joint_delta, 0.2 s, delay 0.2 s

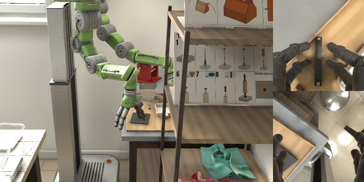R joints 52 -29 78 54 134 129 -138, 315 -494 87, 0 0 -100, -76 -65 0, 126, tips 18 -74 147, 18 74 147, -18 74 147, -18 -74 147. L joints -33 26 19 47 28 -72 93, 614 -186 52, 36 -39 -85, -73 -68 0, 29, tips 18 23 147, 18 -22 146, -18 -23 146, -18 23 146. Torso joints 810. Base. Camera 337 -1911 869, 0 92 -40, 100 0 2

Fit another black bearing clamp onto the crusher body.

Ri500500500m500500500r500500500 L499521479477491532487499t500499500i500501500m500501500r500499500 B500500500
